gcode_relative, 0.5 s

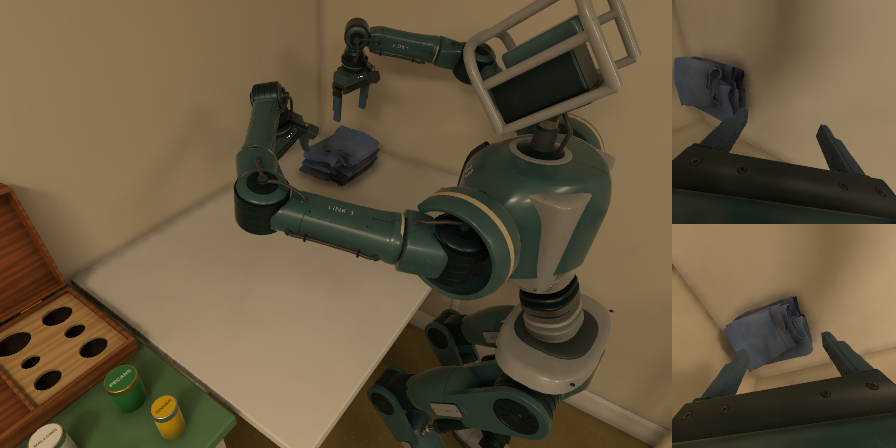R 583 -132 1019, 13 -6 -99, -1 100 -6, 97. L 551 118 967, 15 -39 -91, -5 92 -40, 92. Base. Camera -158 724 1465, 54 -59 -60, -73 -68 1

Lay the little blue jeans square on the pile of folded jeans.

T1 G91 G1 X-43.8 Y55.0 Z11.4 A-0.1 B1.7 C-0.6 S109.6
T2 G91 G1 X-50.5 Y62.5 Z20.5 A6.4 B3.1 C-1.1 S110.0
